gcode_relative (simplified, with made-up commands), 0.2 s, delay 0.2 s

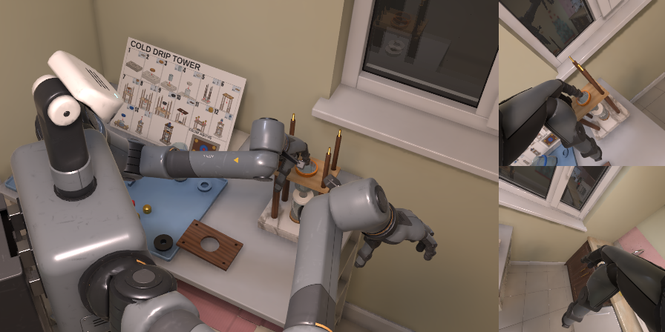R 542 -224 1338, 0 0 -100, 100 0 0, 96, tips 17 -13 122, 29 106 123, 6 107 125, -18 107 121. L 576 208 1103, -1 -1 -100, -84 -55 1, 71, tips 17 12 122, 29 -106 124, 6 -44 78, -13 -40 67. Base. Camera -14 -780 2315, 30 62 -72, 91 -40 3

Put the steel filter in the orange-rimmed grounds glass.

T2 G91 G1 X-5.4 Y7.0 Z1.2 A0.0 B0.0 C0.0 S56.8
T2 M100 (thumb) -0.1 -14.3 1.6
T2 M100 (index) -0.5 8.0 0.8
